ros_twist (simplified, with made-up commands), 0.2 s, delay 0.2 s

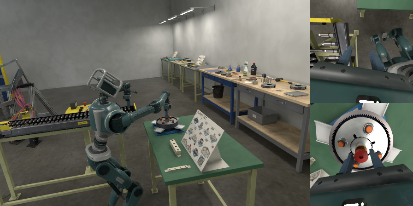R 577 -30 130, 0 1 -100, 53 85 1, 47. L 342 297 202, 0 -1 -100, -51 -86 1, 50. Base. Camera -357 -1586 819, 45 85 -29, 87 -49 -8

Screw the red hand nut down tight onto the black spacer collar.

right_twist: {linear: {x: -0.001, y: 0.001, z: 0.000}, angular: {x: 0.03, y: -0.03, z: 0.47}}
right_gripper: {position: 0.047}
left_twist: {linear: {x: 0.000, y: 0.000, z: 0.000}, angular: {x: 0.00, y: 0.00, z: 0.00}}
left_gripper: {position: 0.050}
cmd_vel: {linear: {x: 0.000, y: 0.000}, angular: {z: 0.00}}
